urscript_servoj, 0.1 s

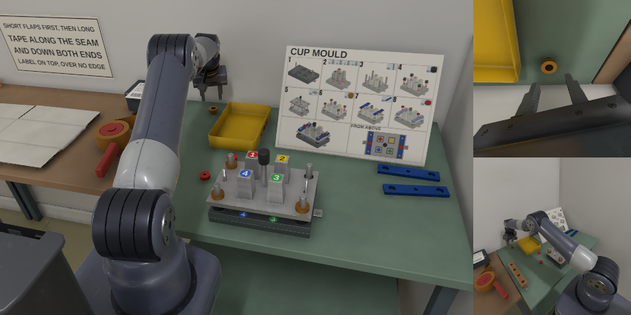R joints -8 72 30 5 58 -15, 789 127 68, 34 13 -93, -37 93 0, 47. Torso joints 526. Base. Camera -297 -297 681, 76 24 -61, 27 -96 -5
servoj([-0.1478, 1.2493, 0.5248, 0.0948, 1.0050, -0.2669])
rq_move(146)
set_torso([0.526])
set_base([0.000, 0.000, 0.0000])

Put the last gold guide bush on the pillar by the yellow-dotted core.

servoj([-0.1467, 1.2722, 0.5174, 0.1037, 0.9853, -0.2812])
